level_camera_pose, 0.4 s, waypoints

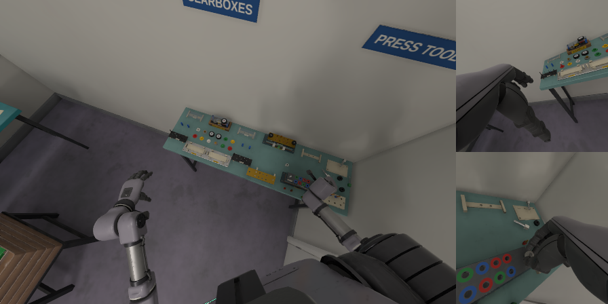R 486 849 140, 0 100 -2, 95 0 33, 10, tips 15 33 124, 21 58 125, 5 58 125, -12 43 56, -28 40 51. L -354 701 108, 1 97 23, 10 23 -97, 96, tips 15 12 123, 26 -105 124, 5 -106 125, -16 -106 122, -40 -102 103. Base. Camera 933, 0 93 36, 100 0 0
R622712285500600498595500533010t500500500i500500500m500500500r500500500l500500500 L411675277501597523510523403096t500500500i500500500m500500500r500500500l500500500 B500500500

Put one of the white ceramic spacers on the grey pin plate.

R621717285500600498595500533000t501512497i500495498m500495498r500499501l500499501
